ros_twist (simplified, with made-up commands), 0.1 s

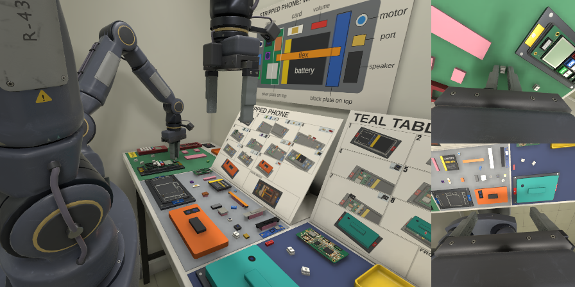R 339 -165 295, 0 0 -100, 0 -100 0, 110. L 425 388 19, 0 0 -100, -89 -45 0, 17. Base. Camera 114 -512 348, 48 83 -28, 87 -50 3

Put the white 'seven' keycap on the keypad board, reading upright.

right_twist: {linear: {x: 0.000, y: 0.000, z: 0.000}, angular: {x: 0.00, y: 0.00, z: 0.00}}
right_gripper: {position: 0.110}
left_twist: {linear: {x: 0.000, y: 0.000, z: 0.000}, angular: {x: 0.00, y: 0.00, z: 0.00}}
left_gripper: {position: 0.007}
cmd_vel: {linear: {x: 0.000, y: 0.000}, angular: {z: 0.00}}
